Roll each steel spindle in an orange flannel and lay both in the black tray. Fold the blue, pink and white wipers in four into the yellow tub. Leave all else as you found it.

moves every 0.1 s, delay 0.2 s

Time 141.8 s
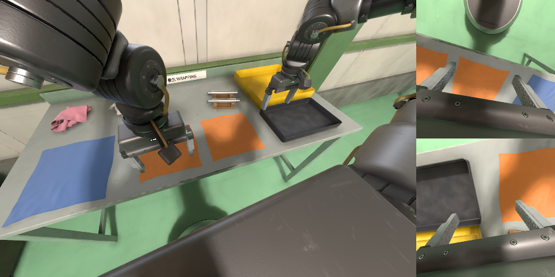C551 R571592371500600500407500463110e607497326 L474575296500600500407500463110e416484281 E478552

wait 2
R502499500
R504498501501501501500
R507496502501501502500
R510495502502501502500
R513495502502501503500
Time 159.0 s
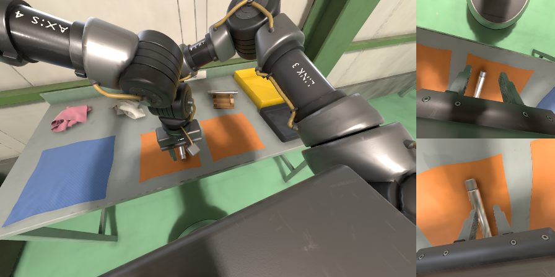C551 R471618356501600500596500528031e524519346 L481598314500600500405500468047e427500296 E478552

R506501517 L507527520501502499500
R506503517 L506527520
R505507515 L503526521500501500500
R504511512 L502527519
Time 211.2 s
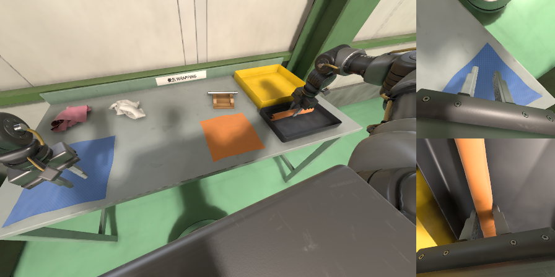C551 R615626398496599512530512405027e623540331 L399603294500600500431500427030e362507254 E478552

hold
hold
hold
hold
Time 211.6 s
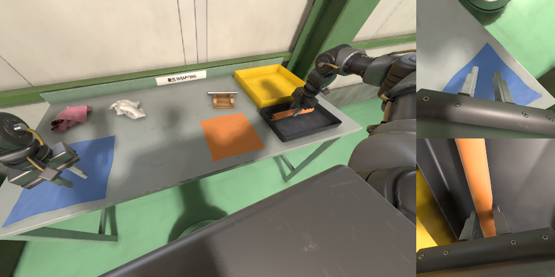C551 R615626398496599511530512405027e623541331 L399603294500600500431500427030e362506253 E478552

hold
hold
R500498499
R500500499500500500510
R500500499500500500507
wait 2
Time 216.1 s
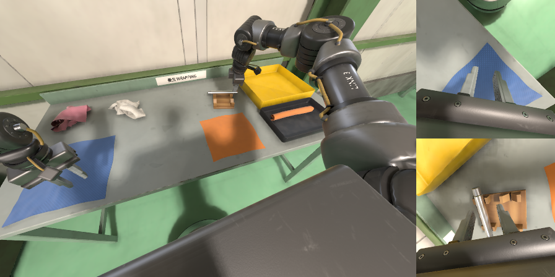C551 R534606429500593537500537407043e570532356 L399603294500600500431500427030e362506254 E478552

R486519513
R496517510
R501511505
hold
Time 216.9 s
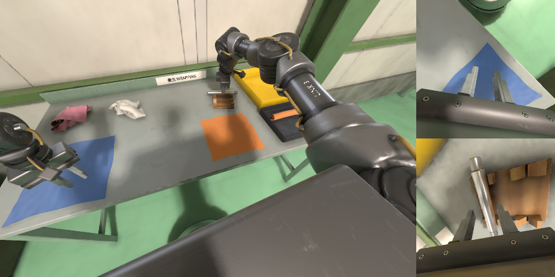C551 R522615437500593538500538407043e549541357 L399603294500600500431500427030e362506254 E478552

R500513505
R500511505
R500511504
R500510504
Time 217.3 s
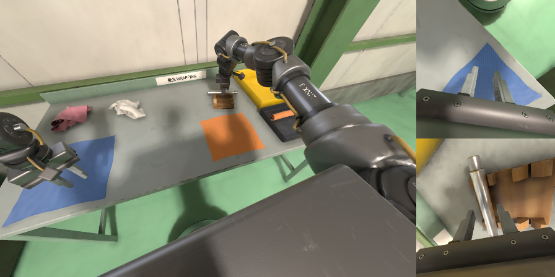C551 R522618438500593538500538407043e546544357 L399603294500600500431500427030e362506253 E478552

R500507503
hold
hold
hold
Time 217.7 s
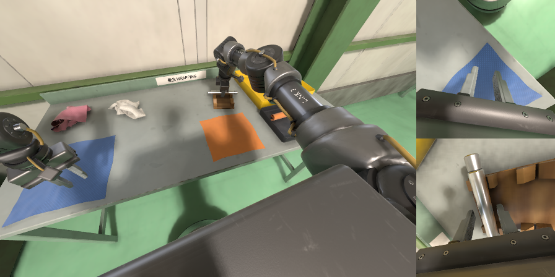C551 R522622440500593537500537407043e542548356 L399603294500600500431500427030e362506254 E478552

hold
R500499500500499501460
R500499500500499501460
R500500500500500500460
R500500499500500500467
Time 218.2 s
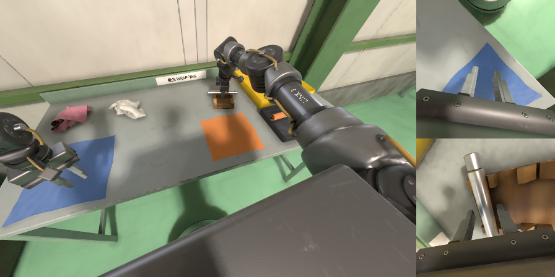C551 R522622440499593538501538407040e543548357 L399603294500600500431500427030e362506254 E478552

hold
hold
hold
hold
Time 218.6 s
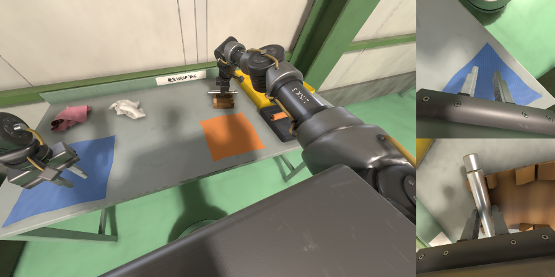C551 R522622440499593538501538407024e543547357 L399603294500600500431500427030e362506253 E478552

R500490497
R500480492
R501467486500500500500e526468501
R501462476498499500500
R502471465496498499500
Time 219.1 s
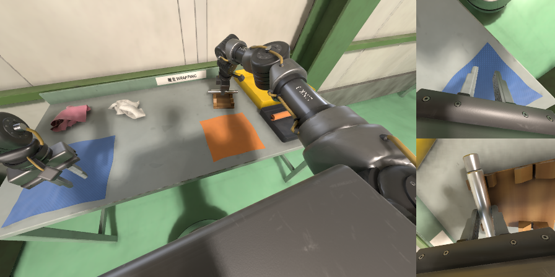C552 R522619438500593537501537407024e547544356 L399603294500600500431500427030e362506253 E478552

R503486456494496499500
R504497452493495499500
R504499453492495499500e529488496
R504500451492495499500e523484495
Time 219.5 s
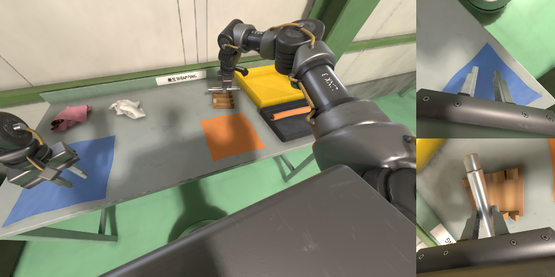C551 R523609425500595532504532405024e561533357 L399603294500600500431500427030e362506253 E478552

R504499451492495499500e520483494
R504500451492495499500e518485494
R504500451491495499500e515489495
R504500451491495499500e515488494
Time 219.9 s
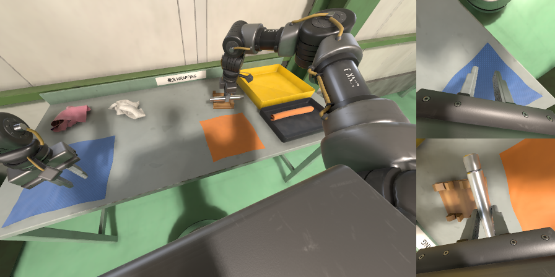C551 R524610406499598522511522403024e572528354 L399603294500600500431500427030e362506253 E478552

R504499451492495499500e512487494
R504499451492495499500e511491495
R504500451492495499500e511496496
R505504452493496499500e511500497
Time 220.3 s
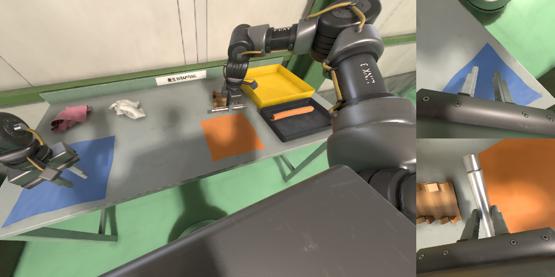C552 R526611386499599510519510402024e578523352 L399603294500600500431500427030e362506253 E478552

R505506455495496499500e510502498
R505509459497497500500e509503498
R504510463498497500500
R503509471499498500500
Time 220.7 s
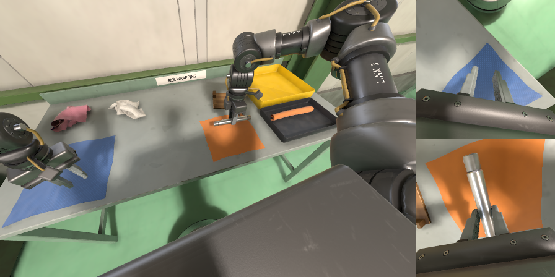C551 R528613366500600502525501403024e583523351 L399603294500600500431500427030e362506253 E478552

R502506480
R501502489
hold
hold
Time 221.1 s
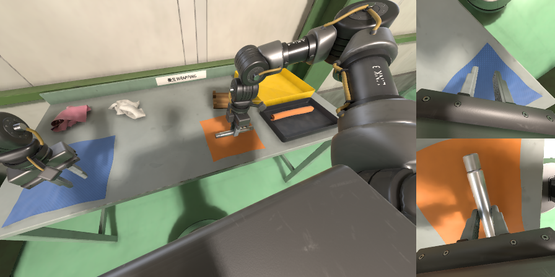C551 R529617354500600500528500404024e585525351 L399603294500600500431500427030e362506253 E478552

R500498500
hold
R499498500500499500500 B500500499
R498498500 L501500500 B500500497
R497498500 L501500502 B500500495
R497498500 L502500503500501500500 B500500493
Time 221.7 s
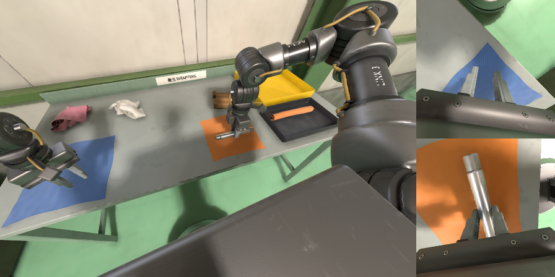C551 R529618353500600500528500404024e585525351 L399603294500600500431500427030e362506253 E478552

R496497500500499500500 L503500503 B500500491
R494497501 L503500503500501500500 B500500488
R493497501500498500500 L502499503500501500500 B500500487
R491498501500498500500 L502500503500501500500 B500500485
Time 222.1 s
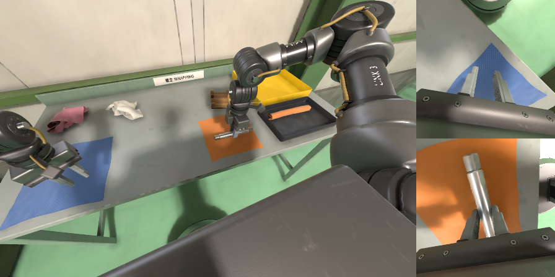C551 R528618353500600500529500404024e584525351 L400603295500600500431500428030e363506255 E478552

R488498501500497500500 L502500502500501500500 B500500484
R486498501500497500500 L502500502 B500500483
R485497502501497500500 L502500502500501500500 B500500481
R484497501501497500500 L502500502 B500500479
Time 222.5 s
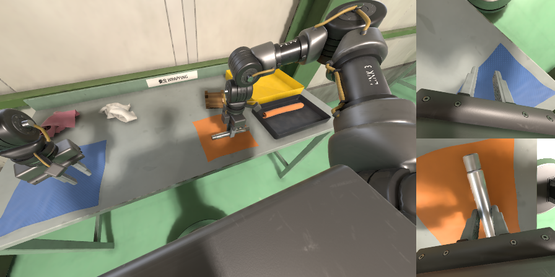C551 R524618354500600500532500405024e580525352 L401603297500600500430500429030e363506256 E478552

R483498501500496500500 B500500478
R482498501500496500500 L501499501 B500500478
R480498501500496500500 L501499501 B500500477
R479497501500495500500e478495501 L501500501500501500500 B500500477
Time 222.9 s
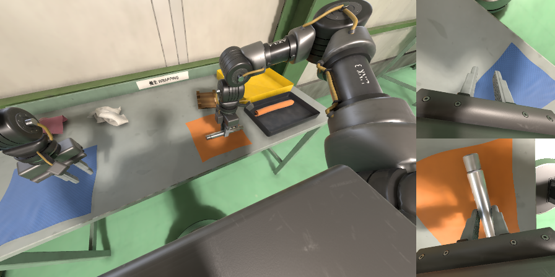C551 R517618355500600500537500407024e573525353 L402603298500600500429500430030e364506257 E478552

R478497501500495500500 L501500501 B500500476
R478497500500495500500 B500500476
R478498500500495500500 L501499500 B500500475
R478498499501495501500 B500500475
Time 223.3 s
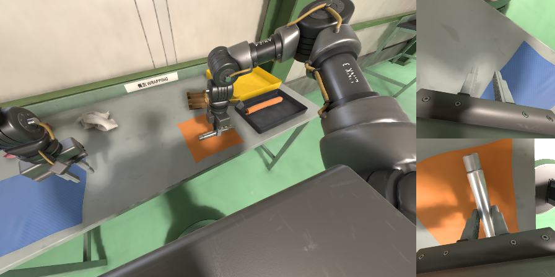C551 R509618356500600500543500410024e564524354 L402603298500600499428500430030e365506258 E478552

R478498499501496501500 B500500476
R477497498500495500500 B500500477
R477497498500495500500 L499500499 B500500477
R477497498500495500500 B500500477
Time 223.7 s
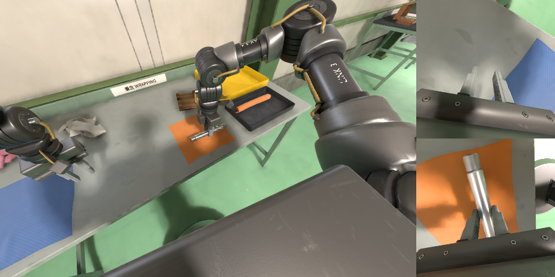C551 R499618355500600500549500413024e556524354 L403603299500600499428500430030e365506258 E478552

R479498498500496500500 L499500498 B500500479
R479498497500496500500 B500500480
R480498496500496500500e480497496 L499500498 B500500481
R481497496501496500500e480496495 L499500498501499500500 B500500482
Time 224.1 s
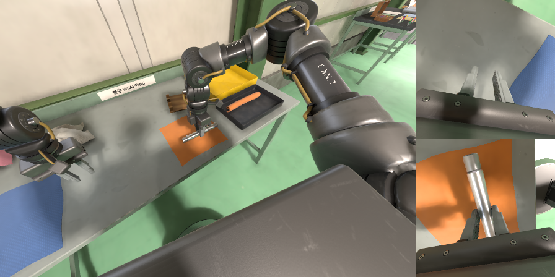C551 R490618355500600500555500416024e546525354 L402603298500600499428500430030e365506258 E478552

R483497497501496500500e483498496 L498500497 B500500483
R484497497500496500500e485499496 L498499497500499500500 B500500485
R485498497500496500500e486499496 L499499496 B500500487
R486498497500497500500e486499496 L499500496 B500500489
